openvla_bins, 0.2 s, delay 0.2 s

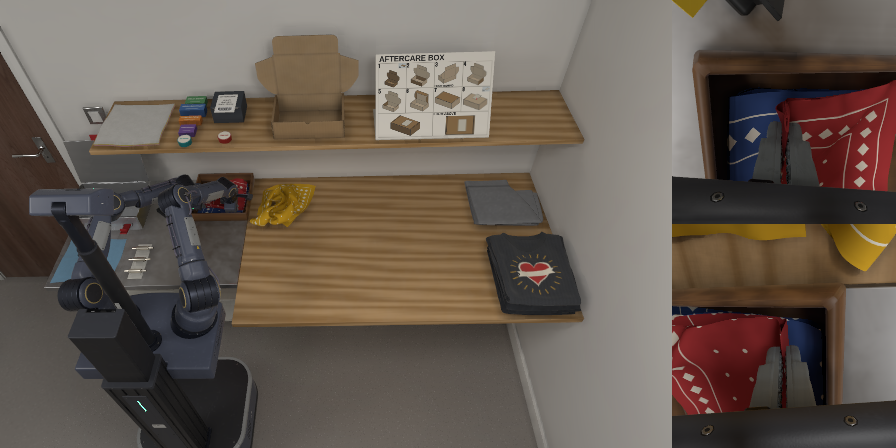R -450 -75 2215, 0 33 94, 0 94 -33, 4. L -600 -87 2231, 7 32 94, 0 -95 32, 4. Base. Camera 2449, -3 -66 -75

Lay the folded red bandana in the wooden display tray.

128 128 128 128 128 128 2 128 128 128 128 128 128 2 128 128 128
